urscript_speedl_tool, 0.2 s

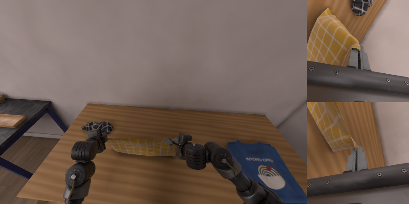R 130 587 349, -13 68 72, 17 -70 70, 2. L -282 591 385, -5 64 76, -24 -75 62, 2. Base. Head 7 41. Camera 1649, 0 66 75, 100 0 0

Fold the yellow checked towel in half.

speedl(in_tool([-0.006, -0.122, -0.018, 0.07, 0.00, 0.03]), a=5) # right
rq_move(254) # right
speedl(in_tool([0.042, -0.114, -0.020, 0.04, 0.02, 0.02]), a=5) # left
rq_move(253) # left
set_base([0.000, 0.000, 0.00])
set_head([0.00, 0.00])
